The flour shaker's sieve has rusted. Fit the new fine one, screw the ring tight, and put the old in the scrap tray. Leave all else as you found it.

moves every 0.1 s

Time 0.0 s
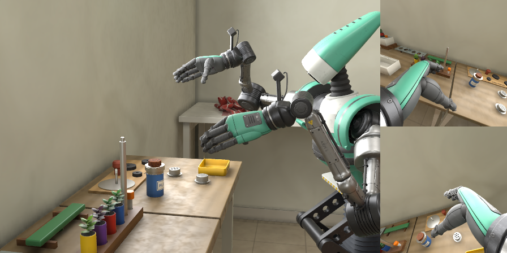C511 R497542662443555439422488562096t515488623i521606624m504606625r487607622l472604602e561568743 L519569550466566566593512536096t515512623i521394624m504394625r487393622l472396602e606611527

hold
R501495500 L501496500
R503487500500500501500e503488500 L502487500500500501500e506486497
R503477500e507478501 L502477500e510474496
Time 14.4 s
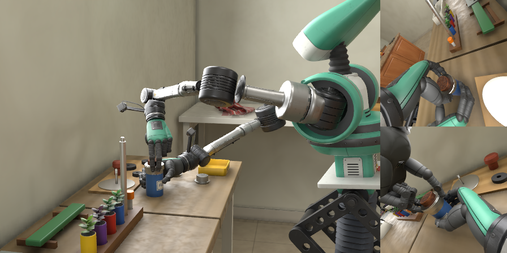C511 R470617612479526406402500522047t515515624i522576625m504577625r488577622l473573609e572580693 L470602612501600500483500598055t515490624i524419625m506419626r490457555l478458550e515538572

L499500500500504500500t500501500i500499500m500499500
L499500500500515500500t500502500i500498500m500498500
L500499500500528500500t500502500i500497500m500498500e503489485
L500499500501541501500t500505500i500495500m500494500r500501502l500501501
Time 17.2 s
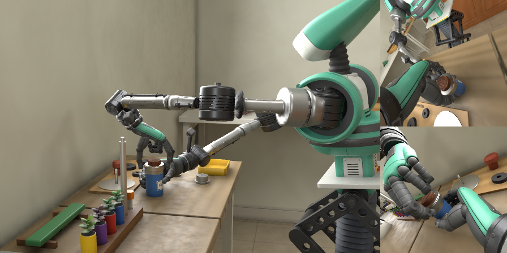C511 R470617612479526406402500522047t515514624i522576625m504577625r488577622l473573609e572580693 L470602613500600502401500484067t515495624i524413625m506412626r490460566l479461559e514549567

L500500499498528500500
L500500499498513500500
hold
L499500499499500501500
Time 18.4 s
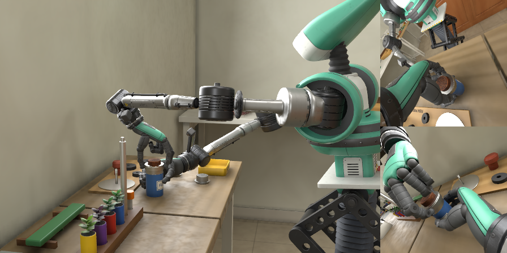C511 R470617612479526406402500522047t515514625i520576625m505577625r487577621l473573609e572580693 L470602612499600499402499480055t515488624i524419626m506418626r490460565l479461559e514549569

L499499499500452500500t503466492i499517497m499517495
Rt501528494i500485497m500490497r501497500 L499499499500446500500t502471494i499515498m499515496r500500497e513495445
L499498499501444500500t502474495r500500497l501499498
L499498499501443500500t502479497i499512499m500512498l501499498
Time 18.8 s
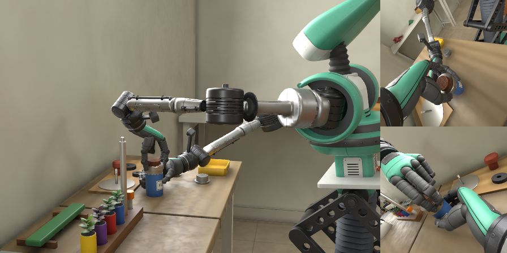C511 R470617612479526406402500522047t516514625i521576625m505577625r488577622l473573609e572580693 L470602612500600498442498418053t515487624i524419625m506418625r490460561l479460556e518548550

L498498499501443500500t501485498i499509499m500510498r500500497l501499498e526496447
R501501500 L498498499501444500500t500489499i499507500m500507499l500500498
Rt500529494i499484497 L499498499501445501500t500492499i499506500m500506499r500499497l500500498
L499498500500447501500t499494500i499505500m500505500l500500498
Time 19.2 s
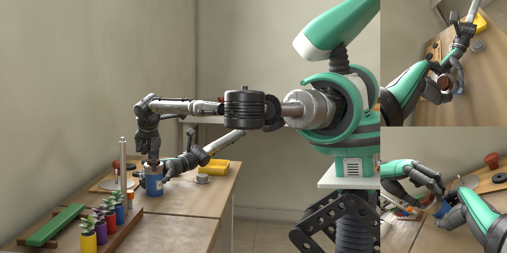C511 R470617612479526406402500522047t516515625i521577625m505577625r488577622l473573609e572580693 L470602612501600499518499402055t516488624i524418626m506418625r491460558l479460553e528547531

L499498500500451501500t499492499i499507499m500507499r499499499l500499498
L500498500500454500500t499487499i499508500m500508499r499499499
L500499500500455500500t500483498i499509499m500509498r499499499e505495494
L500499500500455500500r500499499
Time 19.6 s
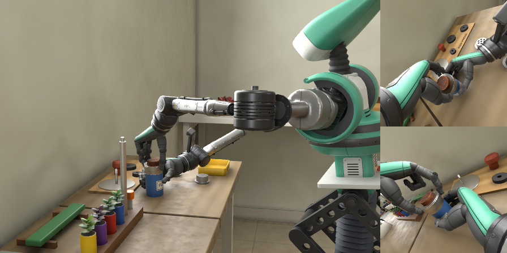C511 R470617612479526406402500522047t516515625i521577626m504577625r488577622l473573609e572580693 L470602612501600499574499433054t515488624i524419626m507419626r490458557l478459552e533546525

Re501500501 L500499500500452500500t500484498r500499499e493500507
Rt499528494 L499499500500448500500t500485498i499508499r500498499
L499499500500444500500
L499499500499443500500t500486499i499507500m500507499
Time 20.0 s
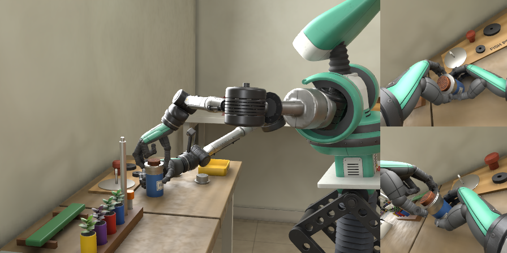C511 R470617612479526406402500522047t516515625i521577626m505577625r488577622l473573609e572580693 L470602612501600501600499501054t515489624i524420625m507419625r490457556l478459551e529545530

L499499500499443500500e475489542
L500499501499443499500t500486499e477487546
L500499500499443499500t500486499i499505499m499506499e480489549
L500499500499443499500t501487499
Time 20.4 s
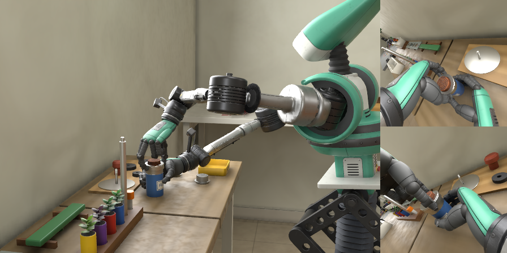C511 R470617612479526406402500522047t516515625i521576626m505577625r488577622l473573609e572580693 L469602612500600501569499572055t514489624i524420626m506419626r490457556l478459551e519541549

L500500500499444499500e487498546
L501501501499444499500e492489547
L501499501499448500500t501486499e496488541
L500499501500457500500e498492532
